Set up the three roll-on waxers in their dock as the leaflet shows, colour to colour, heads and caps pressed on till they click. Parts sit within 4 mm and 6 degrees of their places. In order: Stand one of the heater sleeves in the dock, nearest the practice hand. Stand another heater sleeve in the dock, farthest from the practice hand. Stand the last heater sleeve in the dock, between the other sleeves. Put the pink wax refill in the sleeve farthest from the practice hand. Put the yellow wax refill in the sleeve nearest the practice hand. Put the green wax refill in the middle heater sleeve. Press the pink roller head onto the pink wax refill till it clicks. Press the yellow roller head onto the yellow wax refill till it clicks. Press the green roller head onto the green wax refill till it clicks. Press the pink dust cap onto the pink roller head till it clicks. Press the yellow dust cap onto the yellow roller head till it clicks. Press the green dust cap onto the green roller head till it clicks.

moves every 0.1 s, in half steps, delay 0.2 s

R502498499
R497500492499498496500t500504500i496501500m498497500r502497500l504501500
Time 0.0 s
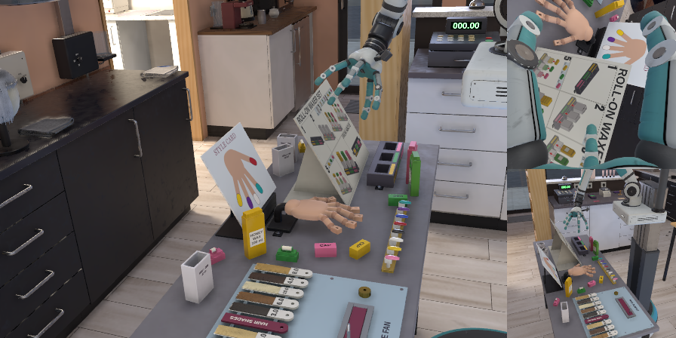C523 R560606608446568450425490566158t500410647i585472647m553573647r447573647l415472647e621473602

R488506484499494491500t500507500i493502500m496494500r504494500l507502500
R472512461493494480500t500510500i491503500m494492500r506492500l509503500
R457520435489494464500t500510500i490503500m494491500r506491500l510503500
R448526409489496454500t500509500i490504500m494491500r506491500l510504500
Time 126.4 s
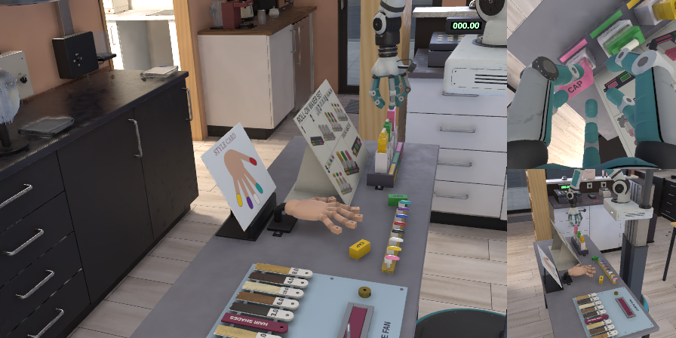C523 R601630664504600491407507536041t500472647i539488647m517523646r483523646l461488646e621474631

R449490384510508507500
R448494382506512505500
R449498381503514505500
R451504380502514506500
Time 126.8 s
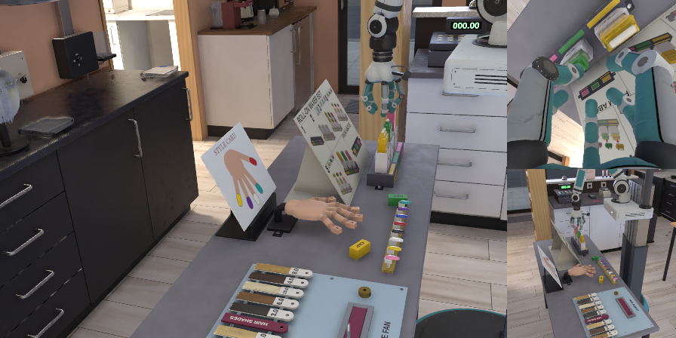C523 R589627639500600500409500541041t500472647i539488647m517523646r483523646l461488646e615469615

R453508379500516507500
R455514379497518507500
R458516380496518505500
R458520380495516503500
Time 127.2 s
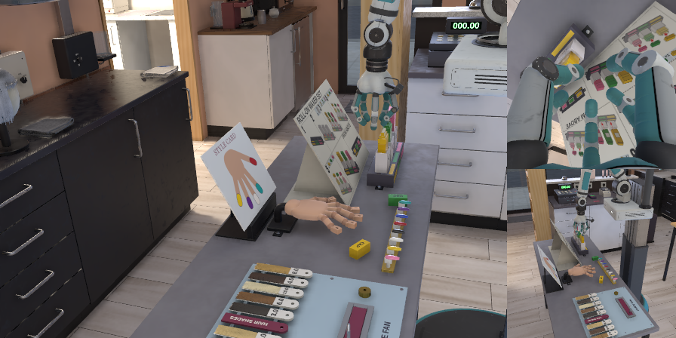C523 R578629613497600503414496551041t500472647i539488647m517523646r483523646l461488646e608469600

R460524379495516503500
R461528380493518505500
R464530381493516505500
R465534380493516505500
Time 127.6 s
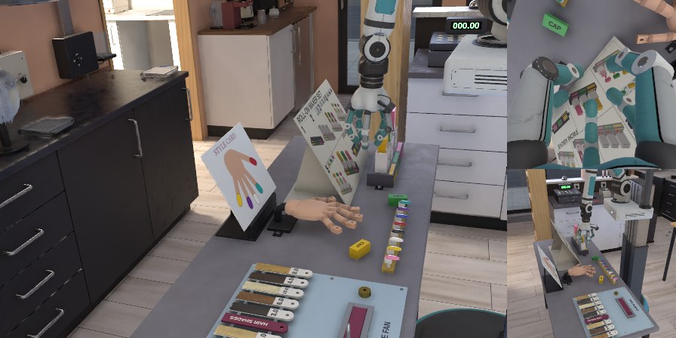C523 R569634587495600501421495562041t500472647i539488647m517523646r483523646l461488646e599474585

R467538378495514503500
R470542379497512500500
R472544382500512493500
R474548385508508487500
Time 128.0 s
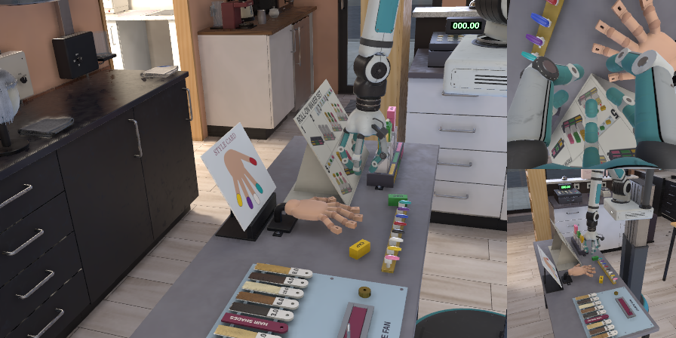C523 R561641561493600499429496570041t500472647i539488647m517523646r483523646l461488646e592482567

R477554389514504485500
R479562399519502489500
R483570414521502492500
R490564441515500497500
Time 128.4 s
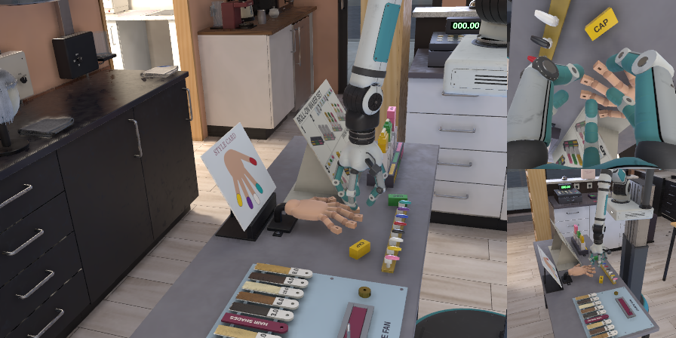C523 R556653536502600507432496574041t500472647i539488647m517523646r483523646l461488646e587498548

R494548467506500498500
R499524488500500500500
R502508499
hold
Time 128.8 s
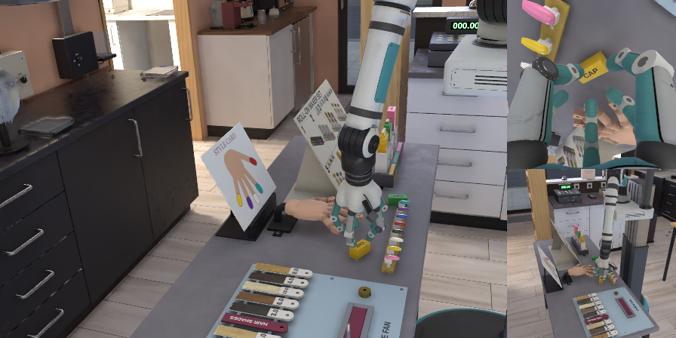C523 R553666525506598517433491573041t500472647i539488647m517523646r483523646l461488646e585511539

hold
hold
R501488502e500492497
R501472502e500476497
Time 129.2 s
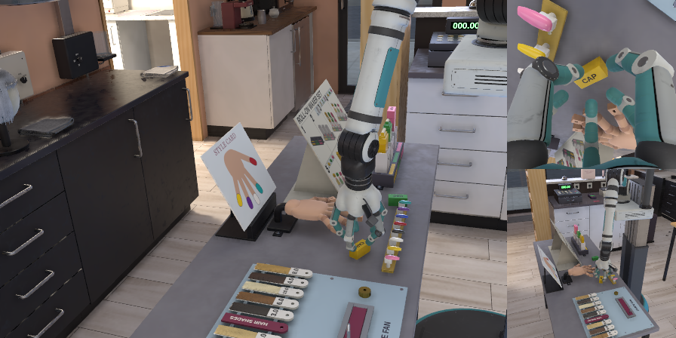C523 R553666525505598517433491573041t500472647i539488647m517523646r483523646l461488646e585511539

R501458502e500464497
R503452500e502458499
R503454500e502460499
R503464500e499468496
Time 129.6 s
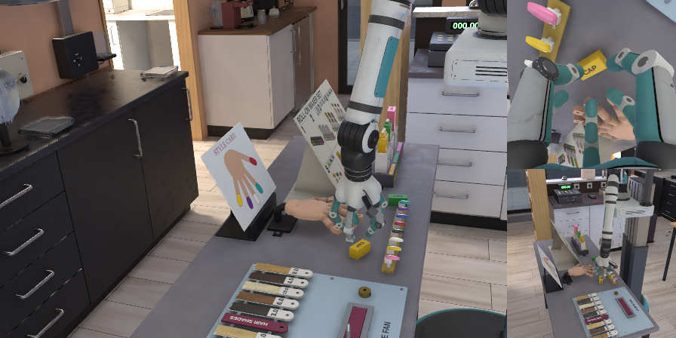C523 R553658525505598517433491573041t500472647i539488647m517523646r483523646l461488646e585504539

R501480502
hold
hold
R503496500
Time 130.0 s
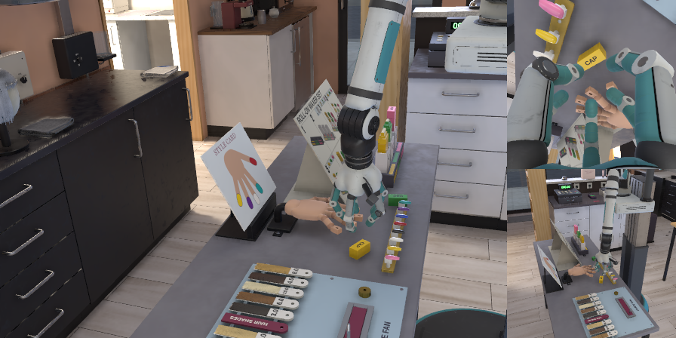C523 R553654525505598517433491573041t500472647i539488647m517523646r483523646l461488646e585499539

hold
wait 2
R501502502
R502518503
R502540503
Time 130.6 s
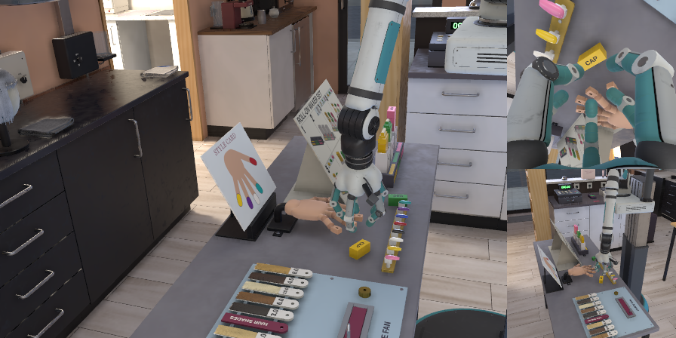C523 R553654525505598517433491573041t500472647i539488647m517523646r483523646l461488646e585499539

R502546503
R502542503
R502526503
R504510502
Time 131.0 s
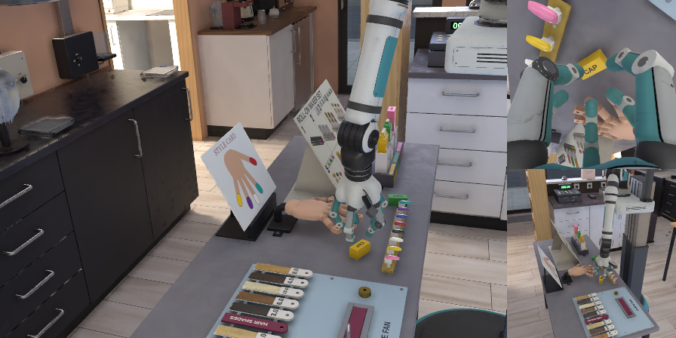C523 R553663525506598517433491573041t500472647i539488647m517523646r483523646l461488646e583507538

hold
hold
hold
hold
R501498502500498500500
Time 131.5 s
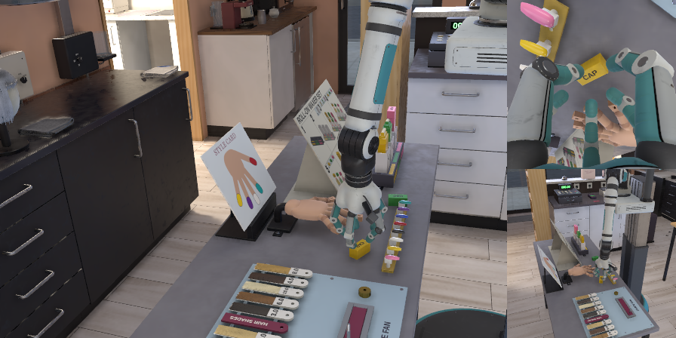C523 R554665525505598517433491573041t500472647i539488647m517523646r483523646l461488646e583508538

hold
hold
R504514509
R506532515498502501500
R506542515
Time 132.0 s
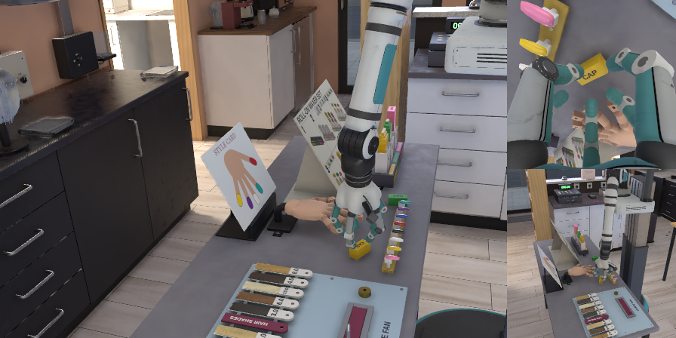C523 R553665525505598517432491573041t500472647i539488647m517523646r483523646l461488646e582509538

R505542511
R505532507501500502500
R502518503
R503506500
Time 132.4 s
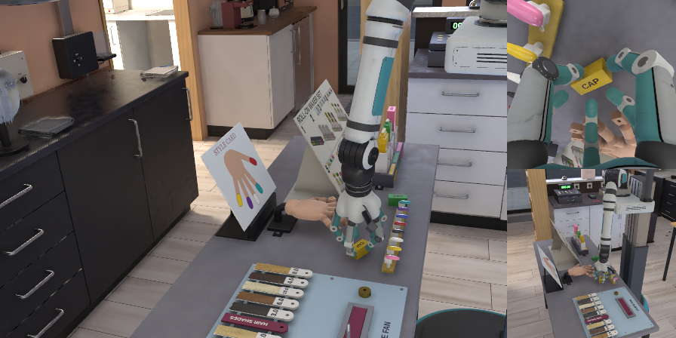C523 R554674528505599516433491573041t500472647i539488647m517523646r483523646l461488646e580517538

Rr500500501
hold
Rr499501502
Rt500502500i498500500m500499500r501499500l501500500
Rt500505500i495501500m498496500r503496499l504501500
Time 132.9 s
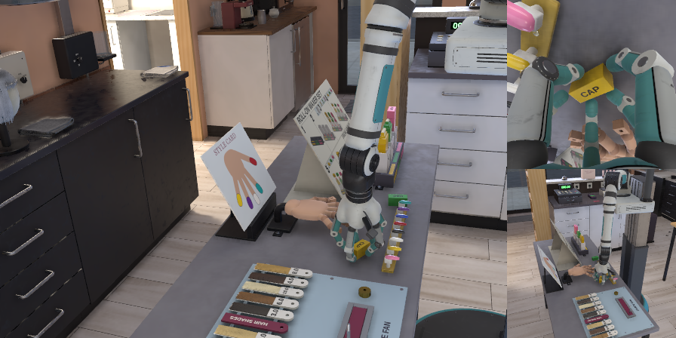C523 R554676528505598517433491573041t500472647i539488647m517523646r483523648l461488646e580518537

Rr504494499
Rt500505500i495502500m497496500l504501500
Rt500505500i495502500m497496500r503496500l504501500
Rt500505500i495502500m497496500r503496500l504501500
Rt500505500i495502500m497496500r503496500
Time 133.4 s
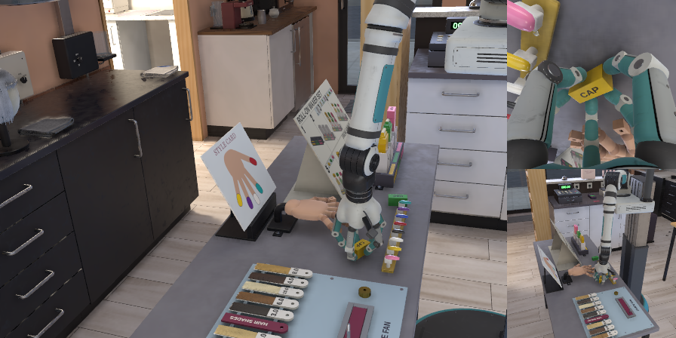C523 R554676528505598517433491573029t500478647i534489647m514519647r487518647l465489646e580518537

Rt500500499i500499500m497496500r500499500l499500501
Rt500505498i494502498m497496498r504494497l505502499
Rt500513493i481506492m490486490r511484489l518506493
Rt500522487i470510484m484478481r518476480l529509485
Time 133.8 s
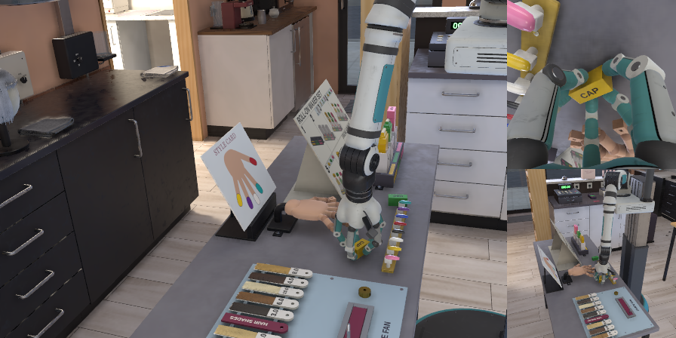C523 R554676528505598517433491573025t500479647i532490647m512516647r488517647l466489647e580518537

R501496502t500524485i468510481m483475479r518474478l532510482
R501484502m485477481r516475480l531509483
R503470500499500498500i468508482m490477484r510476483
R504452502496500501500
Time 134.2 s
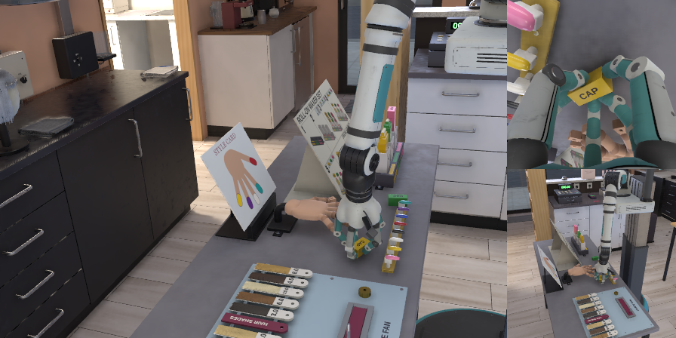C523 R554675528505598517433491573018t500481646i530492646m507515644r494515644l468491646e580517538

R505434507492500503500m491477484r509475483l531508483
R508414514485500506500
R511400529479500508500
R512396551478500514500i468507482m492476485r508475484
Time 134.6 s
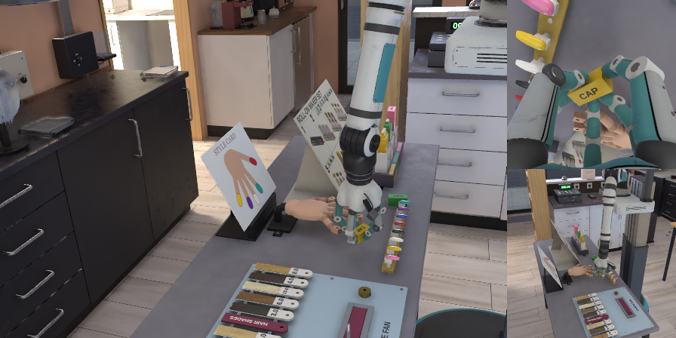C523 R555661529502599510433494574018t500481646i530492646m507515644r494514644l468490646e582502542

R512400572482498516500
R515414590491496511500m493476485r507475484
R516428602499494506500
R518446608501492502500m494476485r506475484
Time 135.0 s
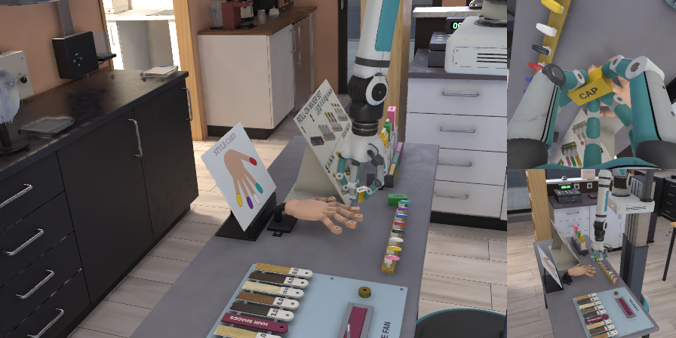C523 R557640544492600497432497573018t500481646i530491646m507514644r494514644l468490646e588479557

R520458616503492498500
R520470621505490497500i468508481m495476485r505475484l532508482
R523478624506488498500
R523486624506488498500m496476486r504475485
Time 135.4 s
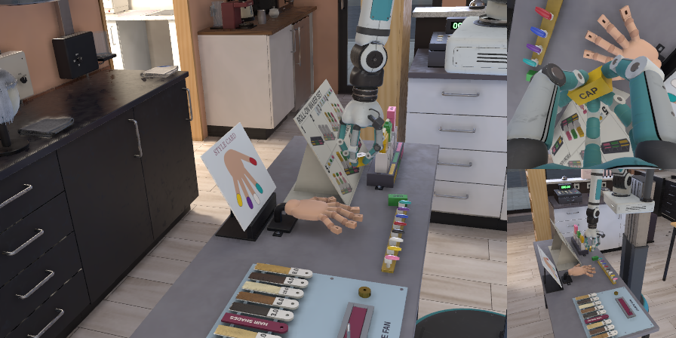C523 R561630568493600498428496569018t500481646i530491646m507514644r493514644l468490646e591469575

R521490625505488497500
R521494625505488497500t500524485m497476486r503474485l532509482
R522494627503488498500
R522494627504486499500i467508481m498476487r502474486
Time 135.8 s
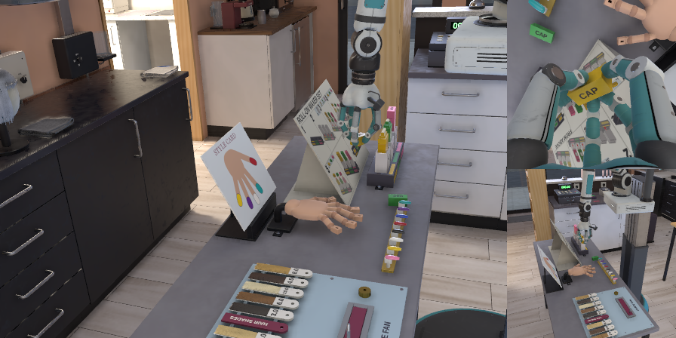C523 R565628595494600501422495562018t500481646i530491646m507514644r493514645l468490646e593466592

R522494627506486501500
R522494627507486503500
R522494627508486504500m499476487r501474486l533509481
R522494627508486504500
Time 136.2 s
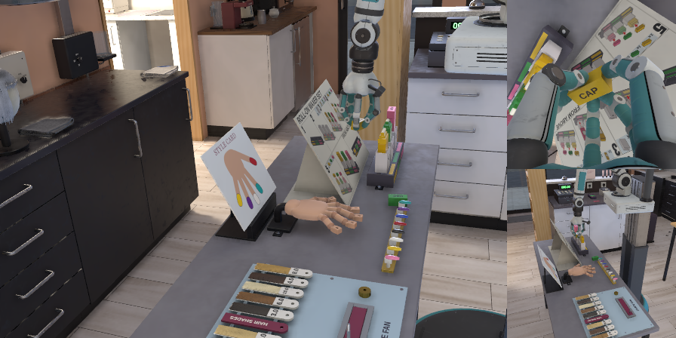C523 R570627622493600503416493554018t500481646i530491646m508514644r493514645l468490646e599466610

R520494628510488503500i467508480m500476487r500474486
R520496628511488502500
R522496627511488502500t500524484m501476488r499474487
R522494627510488500500
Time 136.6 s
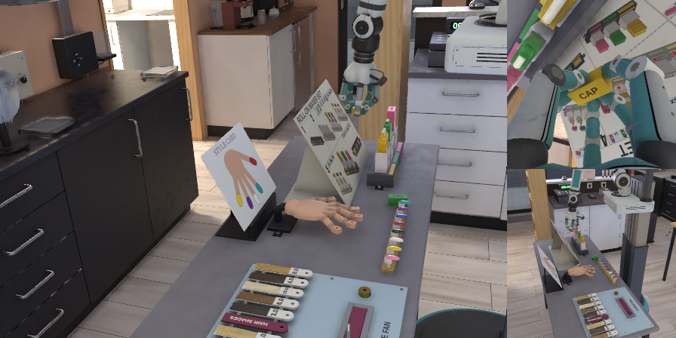C523 R574626649490599508412487546018t500481646i530491646m508514644r493514645l468490646e606467624

R522492627509490499500
R524494626509490496500
R524498626509490491500m502476488r498475487
R523506619507494490500
